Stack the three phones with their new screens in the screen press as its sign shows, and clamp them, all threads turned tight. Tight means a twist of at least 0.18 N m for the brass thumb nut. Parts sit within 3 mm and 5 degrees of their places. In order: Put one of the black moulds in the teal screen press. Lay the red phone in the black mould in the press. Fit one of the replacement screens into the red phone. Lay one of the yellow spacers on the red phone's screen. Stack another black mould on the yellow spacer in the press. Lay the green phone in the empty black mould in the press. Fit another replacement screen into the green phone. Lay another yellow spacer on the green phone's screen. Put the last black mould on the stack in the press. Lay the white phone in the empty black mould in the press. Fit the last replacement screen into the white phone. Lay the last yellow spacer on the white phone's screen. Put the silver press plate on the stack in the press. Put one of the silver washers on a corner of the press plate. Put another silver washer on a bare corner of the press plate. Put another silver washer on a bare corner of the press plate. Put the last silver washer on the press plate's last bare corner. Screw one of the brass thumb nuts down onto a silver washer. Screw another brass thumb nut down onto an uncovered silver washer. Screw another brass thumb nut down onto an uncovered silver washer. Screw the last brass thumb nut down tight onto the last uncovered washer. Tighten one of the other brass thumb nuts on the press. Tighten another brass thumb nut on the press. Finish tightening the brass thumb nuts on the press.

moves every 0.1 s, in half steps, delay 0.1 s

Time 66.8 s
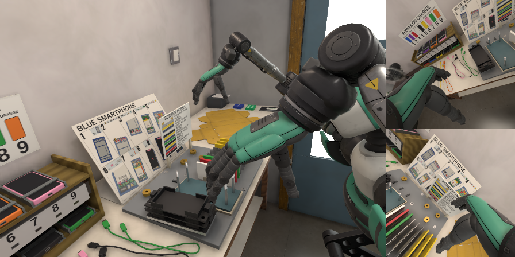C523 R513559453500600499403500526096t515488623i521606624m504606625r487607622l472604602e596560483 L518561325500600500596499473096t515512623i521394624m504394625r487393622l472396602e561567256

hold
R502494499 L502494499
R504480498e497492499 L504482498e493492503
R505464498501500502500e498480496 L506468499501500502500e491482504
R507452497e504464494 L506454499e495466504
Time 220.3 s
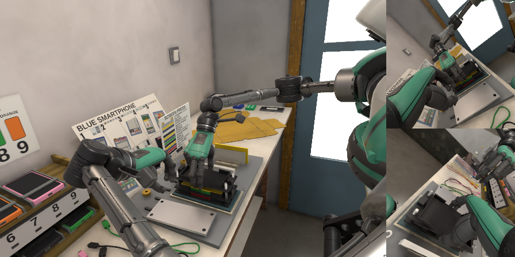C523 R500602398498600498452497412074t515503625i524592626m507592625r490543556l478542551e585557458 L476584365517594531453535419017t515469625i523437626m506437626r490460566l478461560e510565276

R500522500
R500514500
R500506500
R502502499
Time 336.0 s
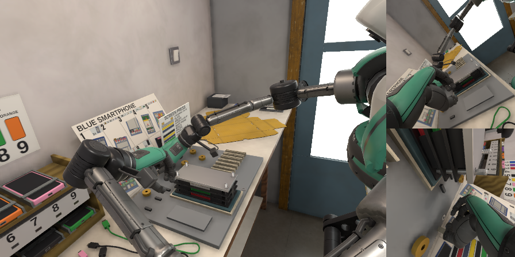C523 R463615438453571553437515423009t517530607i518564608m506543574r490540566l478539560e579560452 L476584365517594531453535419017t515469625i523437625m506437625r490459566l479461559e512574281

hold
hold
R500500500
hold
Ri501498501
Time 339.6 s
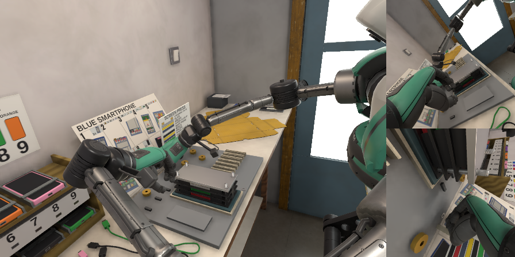C523 R463614439453568556437518425000t523544581i517547624m507543574r490540566l478539560e579560452 L476584365517594531453535419017t515469625i523437625m506437625r490459566l479461559e512574281

R501506497496496500500t499500500
R501506497i500502501
R501502497497496499500i500502501
R501504497
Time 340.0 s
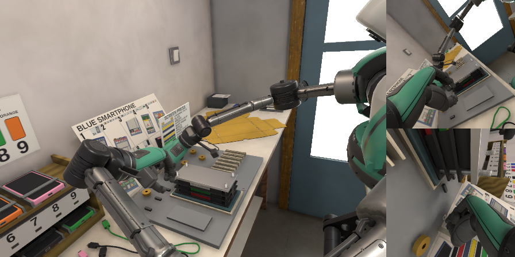C523 R463616438452570553439516423000t522544581i518546624m507544574r490540566l478539560e579560453 L476584365517594531453535419017t515469625i523437625m506437625r490459566l479461559e512574281

R502506499498498501500
R502508499
R500506500
R500506500
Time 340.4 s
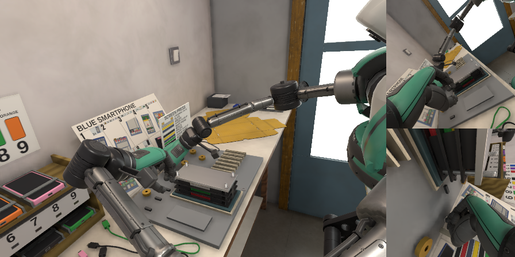C523 R463617438451570551440515422000t521544581i518548624m507544574r490540566l478539560e580561453 L476584365517594531453535419017t515469625i523437625m506437625r490459566l479461559e512574281

R500508500
R500500500i499501500
hold
Ri499502501
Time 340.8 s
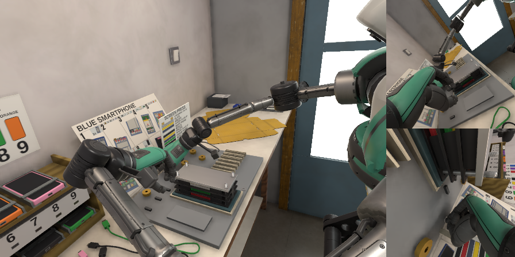C523 R463617437450570551440515422000t521544581i517547624m507544574r490540566l478539560e579561452 L476584365517594531453535419017t515469625i523437625m506437625r490459566l479461559e512574281

Ri500499500
hold
Ri500501500
hold
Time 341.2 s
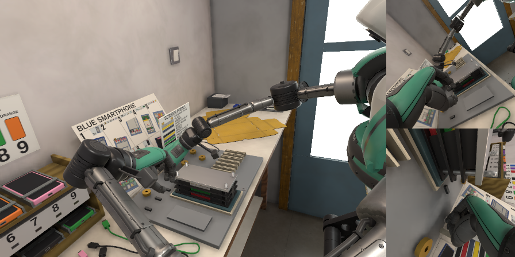C523 R463617437451570551440515422000t521544581i517547624m507544574r490540566l478539560e580561452 L476584365517594531453535419017t515469625i523437625m506437625r490459566l479461559e512574281

hold
Ri500502501
Ri500502501
hold
Ri499502501
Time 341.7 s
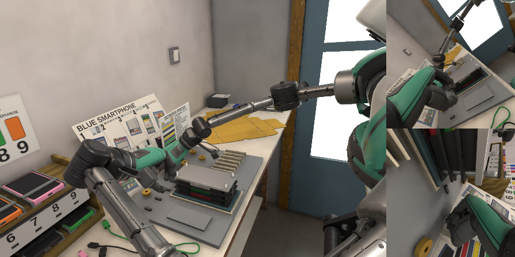C523 R463617437451570551440515422000t521544581i518546624m507544574r490540566l478539560e579561452 L476584365517594531453535419017t515469625i523437625m506437625r490459566l479461559e512574281

R503500501
R503502501497500499500i499502501
R503502498496498498500
R505502497495498496500
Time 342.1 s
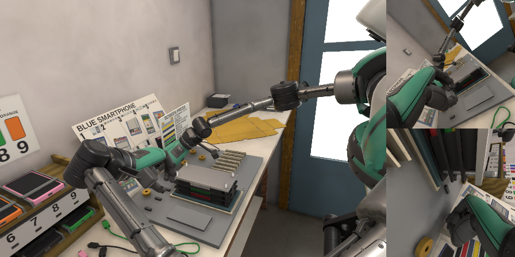C523 R464617437451570551440514422000t521544581i517547624m507544574r490540566l478539560e580561453 L476584365517594531453535419017t515469625i523437625m506437625r490459566l479461559e512574281

R510502496494498494500i500501500
R511504498493498493500i500499500
R511504498493498493500i500501500
R511504498493498493500i500502501
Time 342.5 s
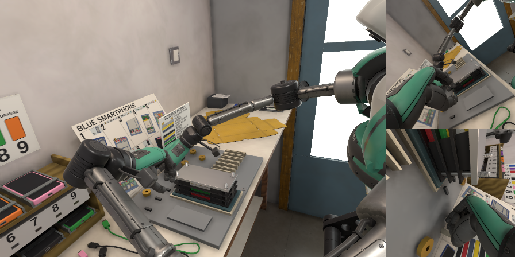C523 R465617437452574547441513420000t521544581i517549625m507544574r490540566l478539560e580561453 L476584365517594531453535419017t515469625i523437625m506437625r490459566l479461559e512574281

R512504497494498494500i500501500
R512504497494498494500i500501501
R511504495495498491500i500498500
R511504498495498491500
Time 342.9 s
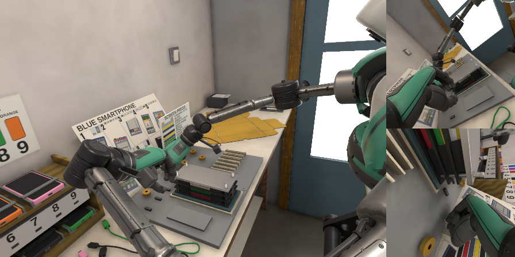C523 R467617436454577544443512419000t521544581i517550625m507544574r490540566l478539560e581561454 L476584365517594531453535419017t515469625i523437625m506437625r490459566l479461559e512574281

R512506497493498493500
R512504500493498493500i500498499
R511504498493498493500
R511504498493500493500
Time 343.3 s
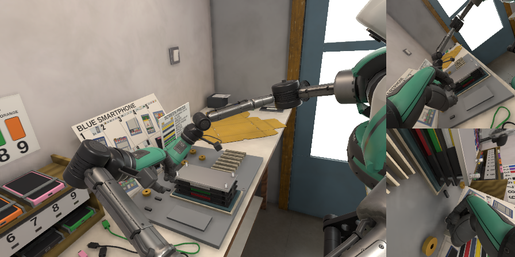C523 R468617436457581540445511417000t521544581i517547624m507544574r490540566l478539560e581561454 L476584365517594531453535419017t515469625i523437625m506437625r490459566l479461559e512574281

R511502498494502494500
R511502498496502493500
R511502498496500493500
R509502499493500493500
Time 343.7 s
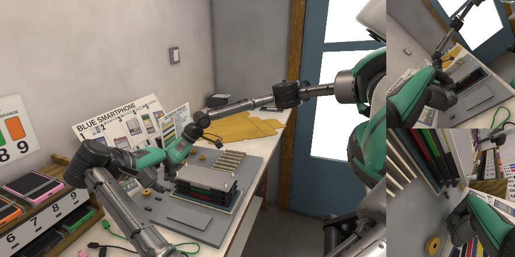C523 R470617435460584536445510417000t521543581i518545624m507544574r490540566l478539560e582561455 L476584365517594531453535419017t515469625i523437625m506437625r490459566l479461559e512574281

R509502499493502493500
R508502498493502493500i500502501
R510502496494502494500
R511504498494500494500
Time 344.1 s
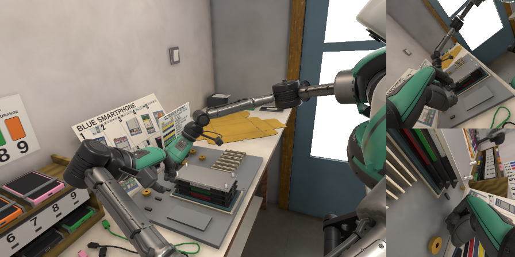C523 R472617435464587533444508417000t521543581i518545624m507544574r490540566l478539560e582561455 L476584365517594531453535419017t515469625i523437625m506437625r490459566l479461559e512574281

R511504498493500493500i499503501
R510504496493502493500i499503501
R510504496494502494500
R510506496494502494500
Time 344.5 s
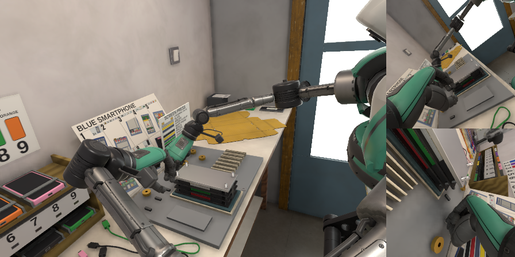C523 R474617435468590529444507417000t521544581i517548625m507544574r490540566l478539560e582561455 L476584365517594531453535419017t515469625i523437625m506437625r490459566l479461559e512574281

R511506498491502494500
R512506497491502494500
R511506498494502494500
R511506498494502494500
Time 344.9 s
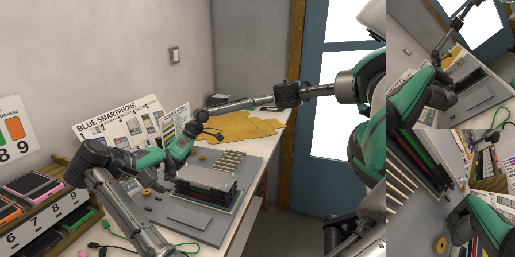C523 R475617434471592525443504418000t521544581i517549625m507544574r490540566l478539560e583561455 L476584365517594531453535419017t515469625i523437625m506437625r490459566l479461559e512574281

R511506498493502493500i500499500
R511506498493502493500
R511506498493502493500
R511506498493502493500i500498499
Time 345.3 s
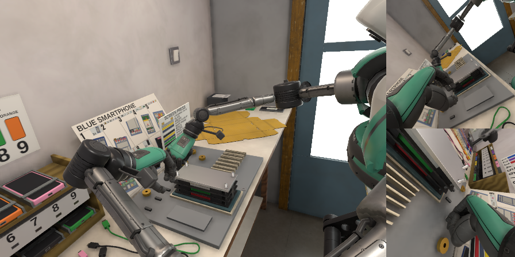C523 R477617434474594521442503419000t521544581i517550625m507544574r490540566l478539560e583561455 L476584365517594531453535419017t515469625i523437625m506437625r490459566l479461559e512574281

R511506498494502494500
R511506498494500494500
R512506500493500493500i501496499
R512506500493502493500
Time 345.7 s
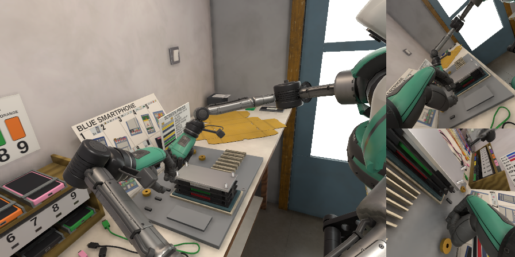C523 R478617433478596517441501419000t521544581i517549625m507544574r490540566l478539560e583562456 L476584365517594531453535419017t515469625i523437625m506437625r490459566l479461559e512574281

R511506498493502493500i501495498
R511506498493502493500i500498499
R511504498494500494500
R510504501494500494500i500498499
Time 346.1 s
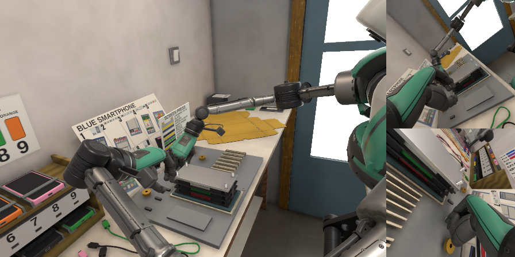C523 R480617433482598513440499420000t521544581i518546624m507544574r490540566l478539560e583562455 L476584365517594531453535419017t515469625i523437625m506437625r490459566l479461559e512574281

R509504499494502494500i500498500
Ri500499500
Ri500499500
hold
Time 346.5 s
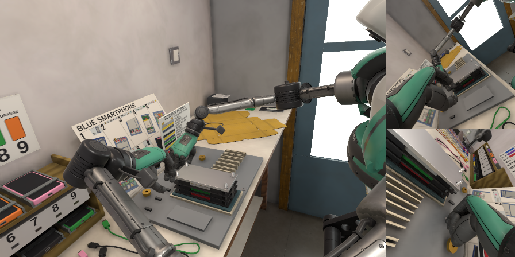C523 R481617432485598509440498420000t521544581i518546624m507544574r490540566l478539560e584562456 L476584365517594531453535419017t515469625i523437625m506437625r490459566l479461559e512574281

Ri500502500
R502500499
R500488500497500495500
R498478501491500494500
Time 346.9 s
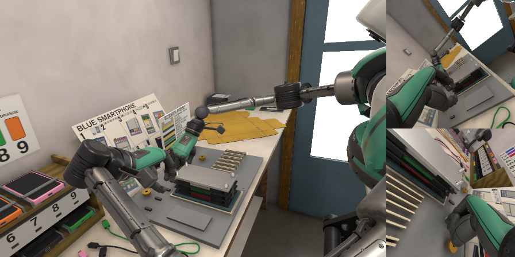C523 R482617432485598509440498420000t521544581i518545624m507544574r490540566l478539560e584562456 L476584365517594531453535419017t515469625i523437625m506437625r490459566l479461559e512574281

R494476501487502489500
R495486499486504485500
R493488497486504485500
R496492500491502489500
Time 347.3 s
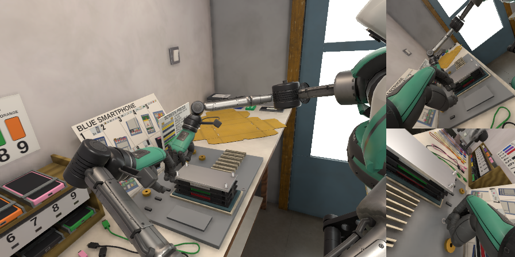C523 R481613432492600502438497421000t521543581i518545624m507544574r490540566l478539560e580561453 L476584365517594531453535419017t515469625i523437625m506437625r490459566l479461559e512574281

R498496501495502496500
R500498500i500502501
R501498502500500500500
hold
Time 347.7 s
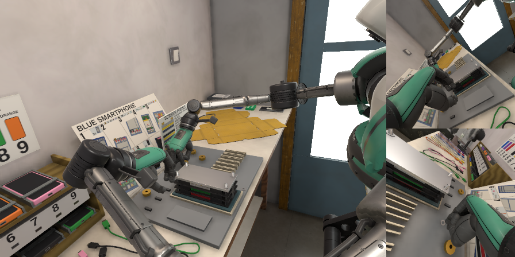C523 R481612432497600497437496422000t521543581i518545624m507544574r490540566l478539560e578561451 L476584365517594531453535419017t515469625i523437625m506437625r490459566l479461559e512574281

Ri499502501
R501500497t500501501i499503501
Rt499500513i498514503
Rt497486535i497534505
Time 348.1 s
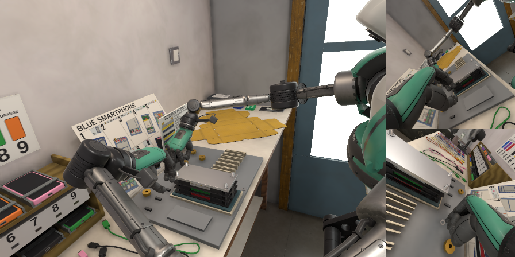C523 R481612432497600497437496422000t521544581i517547624m507544574r490540566l478539560e577561451 L476584365517594531453535419017t515469625i523437625m506437625r490459566l479461559e512574281

R501500502t495458542i498546501
Rt495447529i499546497l501500500
Rt497460510i500530495
Rt499480498
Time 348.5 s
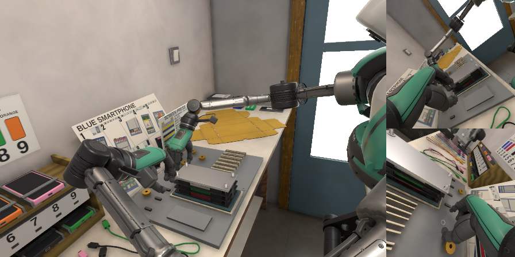C523 R481612432497600497437496422042t517510625i515590628m507544574r490540566l478539560e578561451 L476584365517594531453535419017t515469625i523437625m506437625r490459566l479461559e512574281

Rt499492498
hold
hold
Rt500499500
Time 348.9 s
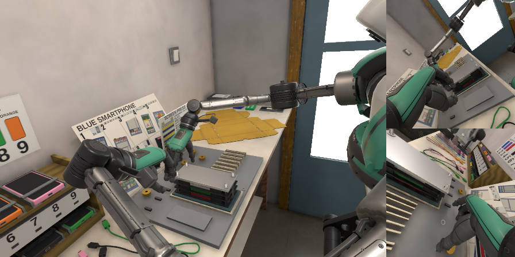C523 R481612432497600497437496422071t515488623i515606624m507544574r490540566l478539560e578561451 L476584365517594531453535419017t515469625i523437625m506437625r490459566l479461559e512574281

hold
Rt500509502i500492502
Rt500512502i500486502
Rt500514501i500484498
Ri500488494
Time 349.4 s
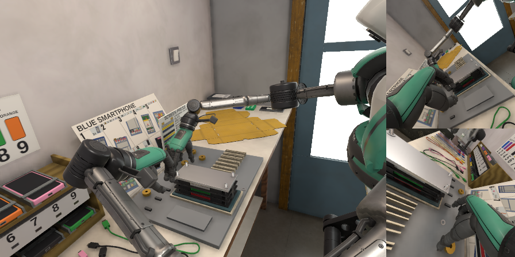C523 R481612432497600497437496422062t515494624i515598625m507544574r490540566l478539560e578561451 L476584365517594531453535419017t515469625i523437625m506437625r490459566l479461559e512574281

Ri500490487
Ri501489485
Rt500500497i501490488
Rt501504494i502490495
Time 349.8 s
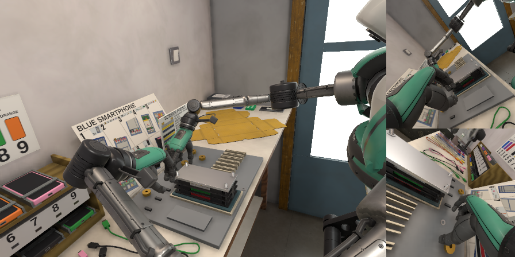C523 R481612432497600497437496422043t515504625i515580613m507544574r490540566l478539560e578561451 L476584365517594531453535419017t515469625i523437625m506437625r490459566l479461559e512574281

Rt501510486i501491499
Rt500511484i501490500
Rt500510487i500495500
Rt501509494i501496500
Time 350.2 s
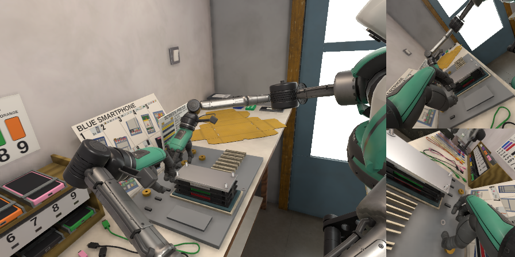C523 R481612432497600497437496422027t516514613i517568608m507544574r490540566l478539560e578561451 L476584365517594531453535419017t515469625i523437625m506437625r490459566l479461559e512574281

Rt501510498i500498500
Rt501511499
Rt500499499i500498499
Rt500497500i500499500
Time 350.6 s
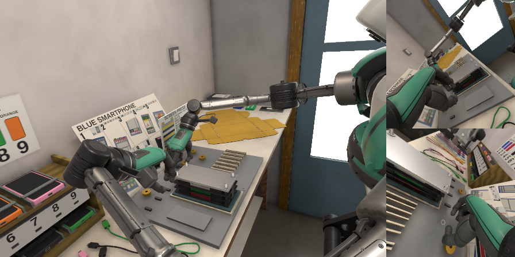C523 R481612432497600497437496422014t517525607i518564608m507543574r490540566l478539560e578561451 L476584365517594531453535419017t515469625i523437625m506437625r490459566l479461559e512574281

Rt500501500i500501500
Rt501503500i500501500
Rt501505500
Rt500500499i500499500
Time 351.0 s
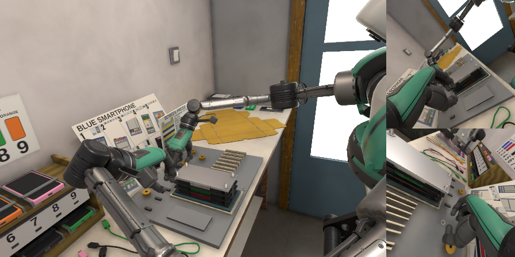C523 R481612432497600497437496422013t517526606i518564608m507543574r490540566l478539560e578561451 L476584365517594531453535419017t515469625i523437625m506437625r490459566l479461559e512574281

Rt500502499i500496499m500500499r500500499l501500499
Rt500502500i500500501m499500500r500500501l501500500
Rt500502500i500499499r500501500
Rt500501501i500502501m500500501r500500501
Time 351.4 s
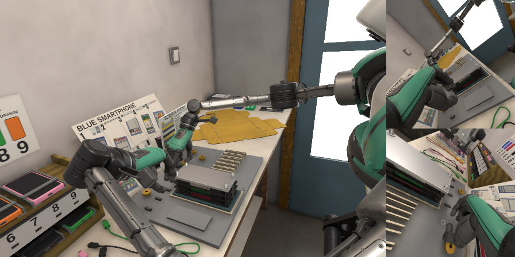C523 R481612432497600497437496422009t517529606i518563608m506543574r490540566l479539559e578561451 L476584365517594531453535419017t515469625i523437625m506437625r490459566l479461559e512574281

Ri500501500
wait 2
R499514498e498498497
R499530498
R499538498
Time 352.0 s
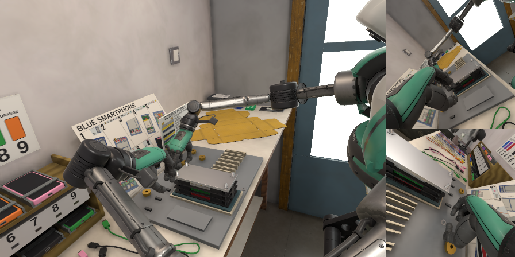C523 R481614432497600497437496422009t517529607i518564608m506543574r490540566l479539560e577561451 L476584365517594531453535419017t515469625i523437625m506437625r490459566l479461559e512574281

R501534497
R501526497
R500520500
hold
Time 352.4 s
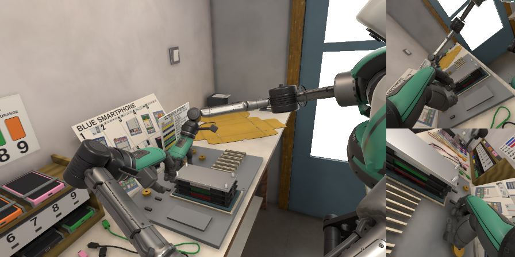C523 R480621432497600497437496422009t517529607i518564608m506543574r490540566l479539560e577563449 L476584365517594531453535419017t515469625i523437625m506437625r490459566l479461559e512574281

hold
hold
Rt500503500i500497500
Rt500505500i500495500
hold
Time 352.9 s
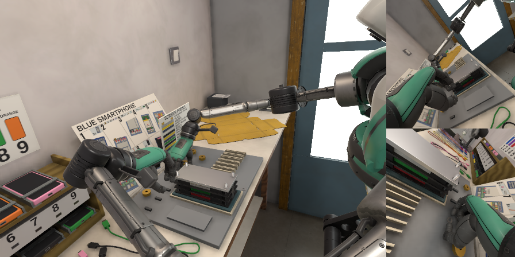C523 R480621432497600497437496422008t517530606i518563608m506543574r490540566l479539560e577564448 L476584365517594531453535419017t515469625i523437625m506437625r490459566l479461559e512574281

Ri501495500
R500502500t500502500i501495500
Rt500502500i501495500
Rt500499499i500499499r500500499
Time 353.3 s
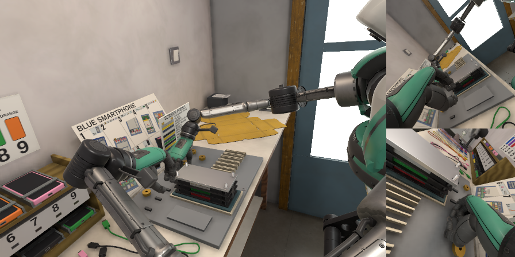C523 R480621432497600497437496422002t518534607i519558608m507543574r490540566l479539560e576564448 L476584365517594531453535419017t515469625i523437625m506437625r490459566l479461559e512574281

Rt500502498i500497498m500500497r500500497l500501498
Rt500503497i500496497l501500497
Rt501504498m500500497r500500497
Ri501495498m500500497r500500497l501500497
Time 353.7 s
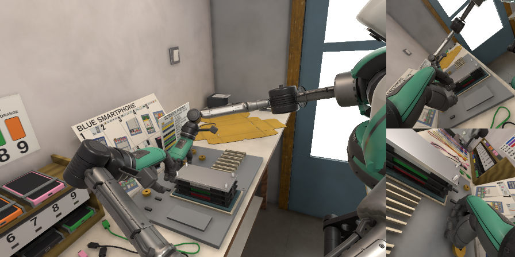C523 R480621432497600497437496422002t517534606i518558608m507543572r490540564l479539558e576564448 L476584365517594531453535419017t515469625i523437625m506437625r490459566l479461559e512574281

Rm500500497r500500497
Rm500500497r500500497l500500498
R500498500m500500497r500500497l500500498
R500488500
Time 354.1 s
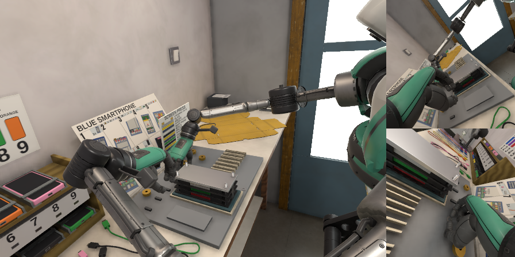C523 R480621432497600497437496422002t518534606i518558608m507544568r490540560l479539555e576564448 L476584365517594531453535419017t515469625i523437625m506437625r490459566l479461559e512574281

R501472502500502500500m500500497r500501497l500501498
R501444502t500503499m500500497l500501498
R503420501t500501499i501497498m500501498r500501499l500501499
R501404495500498500500m500501500r499502501l500501501
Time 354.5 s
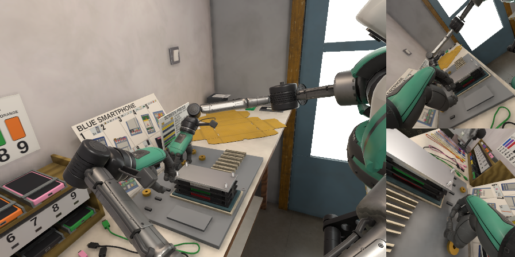C523 R480614432497600497437496423002t518534606i518558608m507544565r490541557l479540552e577562450 L476584365517594531453535419017t515469625i523437625m506437625r490459566l479461559e512574281

R503400489500494500500i500497499m500500502r500501502
R509418462499484498500m500500503l500500502e492462502
R515446437499474498500
R519478423502468499500
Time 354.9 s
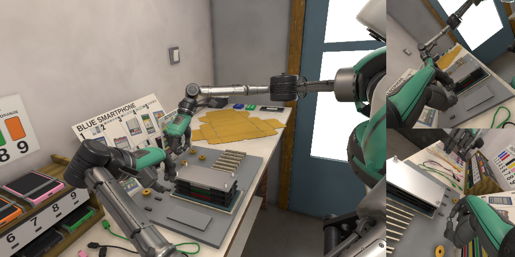C523 R482596427498600497443496418002t518534606i518558608m507544567r490542559l478541554e577554452 L476584365517594531453535419017t515469625i523437625m506437625r490459566l479461559e512574281

R518498426500468500500
R512518451500478500500
R505526478
R502520496
